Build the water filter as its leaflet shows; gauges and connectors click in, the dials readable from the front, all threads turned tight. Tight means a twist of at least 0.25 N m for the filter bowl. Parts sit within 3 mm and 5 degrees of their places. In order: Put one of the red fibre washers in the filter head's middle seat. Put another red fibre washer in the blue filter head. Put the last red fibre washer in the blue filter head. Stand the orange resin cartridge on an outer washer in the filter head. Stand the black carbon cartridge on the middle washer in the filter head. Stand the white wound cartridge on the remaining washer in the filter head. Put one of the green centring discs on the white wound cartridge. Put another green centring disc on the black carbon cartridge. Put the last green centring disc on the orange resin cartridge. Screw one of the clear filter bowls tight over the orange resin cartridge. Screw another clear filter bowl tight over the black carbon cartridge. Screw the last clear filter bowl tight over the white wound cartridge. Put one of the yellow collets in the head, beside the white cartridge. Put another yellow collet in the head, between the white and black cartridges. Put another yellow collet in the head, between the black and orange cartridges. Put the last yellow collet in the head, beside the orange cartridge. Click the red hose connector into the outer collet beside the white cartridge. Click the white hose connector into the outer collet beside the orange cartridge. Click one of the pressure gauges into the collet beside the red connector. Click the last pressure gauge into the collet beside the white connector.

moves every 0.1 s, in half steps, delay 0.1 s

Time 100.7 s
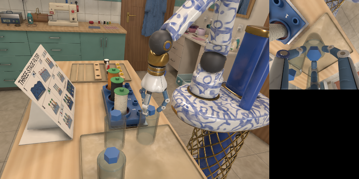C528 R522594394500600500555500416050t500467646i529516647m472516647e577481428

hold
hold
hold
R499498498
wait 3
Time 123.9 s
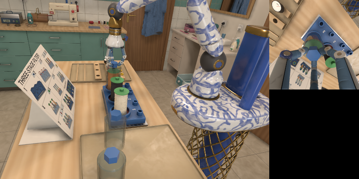C528 R478583477500600500544500410032t500474646i520511645m480512645e549489451

Rt500518492i480488489m520488488
R502498499500524500500t500515494i483490491m517490491e501502488
R502498499500566500500
R502498499500596500500
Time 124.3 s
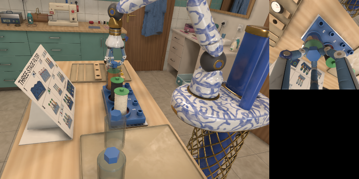C528 R478584477500600500531500405030t500475645i519511644m481511645e548489449

R503498501500606500500t500519492i480489489m520488489
R503500501500608500500t500521490i477487486m523486485e493506474
R503500501500610500500t500523488i475485483m527484482
R504498498500610500500i475484484
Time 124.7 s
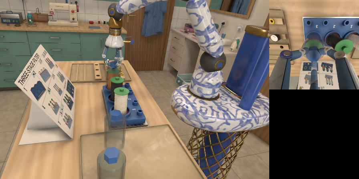C528 R478584477500600500456500410030t500476645i519512644m480512645e547490444

R504498498500608500500t500522489
R504500500499608498500m527483482e491512471
R504500500497608499500
R504498498500608500500
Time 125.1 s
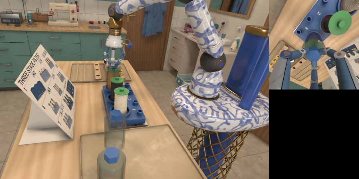C528 R478584477499600500405499470030t500476645i519512644m480512645e545493439

R505500497500608500500e489516467
R505500497499608498500
R505500497499610498500
R505500497499608498500e486522466
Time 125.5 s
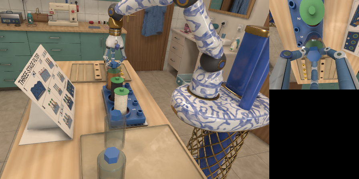C528 R478584477499600500412499548030t500477645i519512645m481513645e542496432

R505500497499608498500
R504500495499610498500
R504500495500608500500e487528468
R504500495500610500500i474483483m525481482
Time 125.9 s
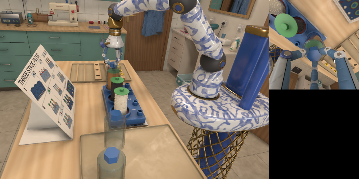C528 R478584477499600500473500596030t500477645i519512645m481513645e539502426

R504500495499610498500
R504500495499608498500e481532474
R504500495499608498500
R503500494499608498500
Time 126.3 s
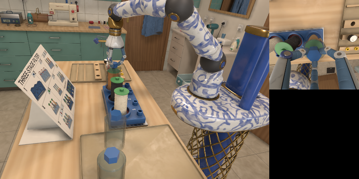C528 R478584477500600501551500586030t500477645i520512645m482513644e536508420

R504500495497610499500e484534479
R502500495500610500500
R502500495499608498500
R502500495497584499500
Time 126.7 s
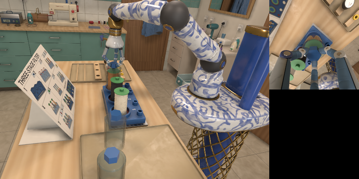C528 R478584477500600501597500523030t500476645i520511645m482512644e532515416

R503500496500542500500
R503500496500512500500i473486483m523481483
hold
hold
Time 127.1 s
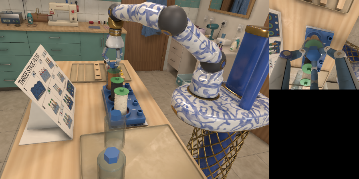C528 R478584477500600500600500494030t500475645i520510645m482511644e532516416

R502500499500500500500
hold
hold
hold
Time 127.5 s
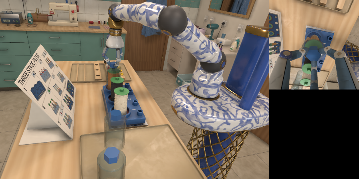C528 R478584477499600501600501494030t500475645i519511644m481511644e532516416

R500500500500500500500
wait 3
R501498497499498498500t500516493i481490490m518487489
R500498496499494498500t500505499i494497498m506496498
R500500496498492501500t500499500i501500500m499500500
R500500496498488501500t500499500i501500500m499501500
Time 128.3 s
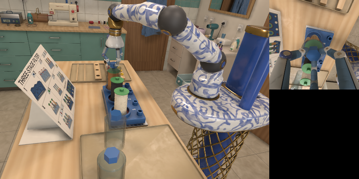C528 R478584477500600500600500496032t500474646i520512645m480511645e532516416

R501500497500476500500t500498500i501500500m499501500
R499500498500460500500i501501500m498501500
R499500498500430500500t500495500i505503500m494503500
R500500500500402500500t500494500i507503500m493504501e512474514
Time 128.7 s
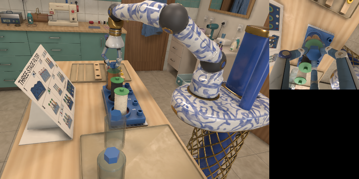C528 R478584476500600500598500520037t500472646i523514646m479512645e534513417

R500498500500390500500i507503500m494504501
R500498500500390500500i506502501m496503501
R501500502500388500500t500499501i502501501e517468523
R501500502501388502500i500500501m498501501
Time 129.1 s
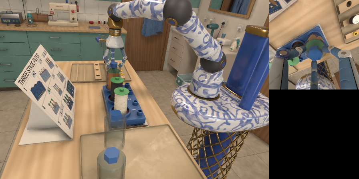C528 R478584476500600500553500585051t500466646i531517646m472517646e537506422

R500498500501388502500
R500498500500386500500e514472526
R500500500500388500500i499500500
R500500500500388500500
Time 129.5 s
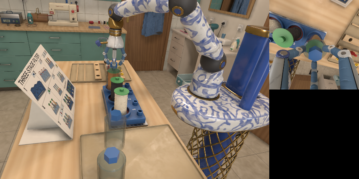C528 R478584477500600501472499596052t500466647i530517647m471517647e540500428

R501498502500388500500e514476531
R500498500500388500500
R500500500500388500500
R500498500500394500500
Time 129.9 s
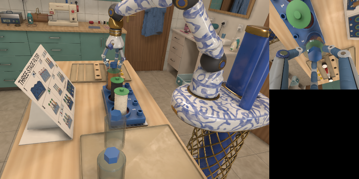C528 R478584476499600500410499544052t500466647i530517647m471517647e544495435

R500498500500434500500
R500498500500478500500
hold
R500500500
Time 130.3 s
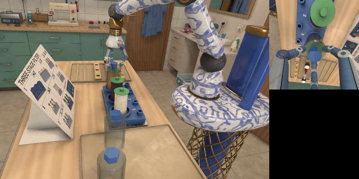C528 R478584477499600500400499505052t500466647i530517647m471517647e545493437

Rt500503500i498498500m503498500
Rt500509500i493496500m508495500
Rt500512500i490494500m510494500
Rt500504499i495497499m505497499
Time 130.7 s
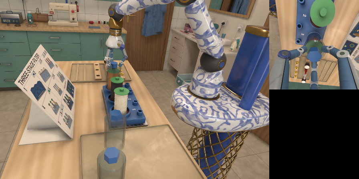C528 R478584477499600500400499506039t500474647i524514647m476514647e545493437

Rt500511495i486492493m515491493
Rt500517491i478487487m524486486
R502500499500506500500t500517492i478487488m524486486e498504492
R502498499500540500500t500518491i476487486m527485484e493510483
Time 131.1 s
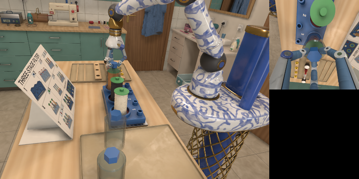C528 R478584477499600500400499507030t500478645i520511645m479513646e544494437

R502498499500578500500t500515493i479489489m523486487
R502498499500596500500t500517492i476487486m526484484
R502498499500600500500t500519490i473486483m529482481
R502498499499600498500t500521489i472485482m530481480e486522469
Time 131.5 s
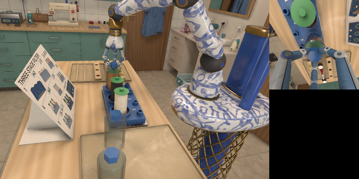C528 R478584477499600500425499566030t500478645i520511645m479513646e542497432

R502498499500598500500
R504498498500600500500
R504498498500600500500i471485482
R504498500499600498500e485528472
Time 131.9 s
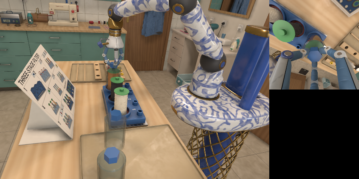C528 R478584477500600500487500599030t500479644i521511645m480513646e539501426

R504498500500602500500
R504498498500600500500
R504498498499598498500e485530476
R504498498499584498500i469487481m527481481
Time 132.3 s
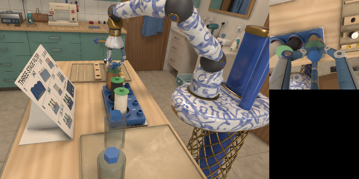C528 R478584477500600500557500582030t500478645i521510645m481513646e536508421

R505498497500572500500
R505498497500558500500
R505498497499548498500
R505498497499540498500
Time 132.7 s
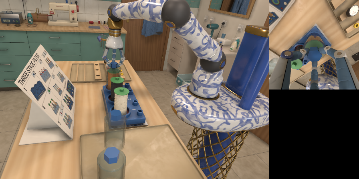C528 R478585477500600500587500550030t500478645i521510645m480513646e534511419

R505498497500536500500e495514491
R505498497500534500500
R505498497499532498500i469489481m527480481
R505498497497532499500
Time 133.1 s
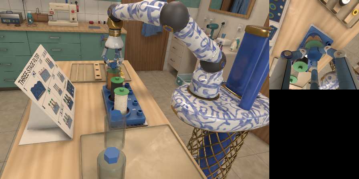C528 R478585477500600500596500526030t500478645i522509645m481513645e533514417

R505498497500532500500
R505498497500534500500
R505498497499534498500i467492481m524479482
R505498497499526498500
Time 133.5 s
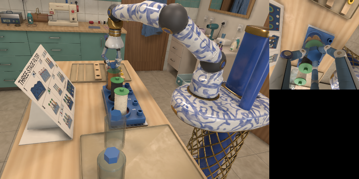C528 R478585477500600500600500504030t500477645i523507645m483514645e532515416

R504498498500518500500i465495481m522477482
R502498499500500500500
hold
Rt501522489i464496481m521475482
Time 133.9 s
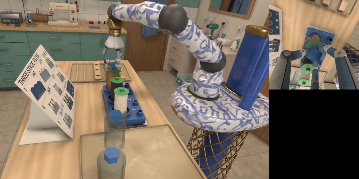C528 R478585477500600501600500502030t500477645i523508645m483514645e532516416

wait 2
Rt501521490i465495481m521477482
Rt500510496i482495493m510487494
R502496499t500499500i500500501m500500501
R502494499i501501500m499500500
R502492499t500499500m499501500
R502476499500500500500t500499499i500502499m498501499
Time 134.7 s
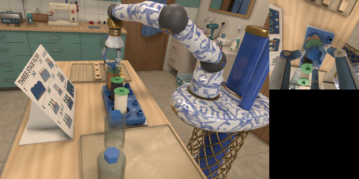C528 R478584477500600500600500501035t500475645i526508646m482515646e533515416

R503458496500496500500t500498499i501502499m497501499
R506456477500476500500t500494500i503505500m492502500
R507468453500456500500t500494501i503506501
R508486434500442500500m494501501e538480470
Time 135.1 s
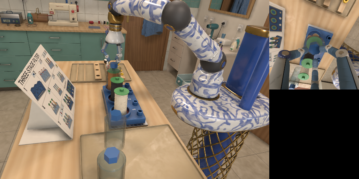C528 R479576473500600500599500513042t500471645i528512645m477516646e538510415

R509500425499432498500t500498501i500503501m496500501
R510506422499426498500i500502501
R512506421500420500500t500499501
R512504421500414500500e548476479
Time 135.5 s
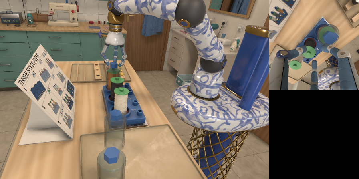C528 R481576457500600500580500560049t500467646i529516647m472517647e548505408

R511506424499412498500e543478486
R510506422499408498500e541478492
R510506422499406498500
R512506421500404500500
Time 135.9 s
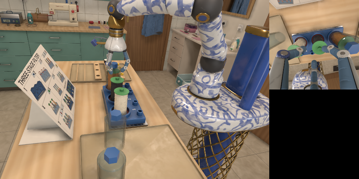C528 R483578440500600501524499597050t500467647i529516647m472516647e557500406

R510506422498404501500
R511504424497404499500e527482504
R511504424499404498500
R510506422500404500500
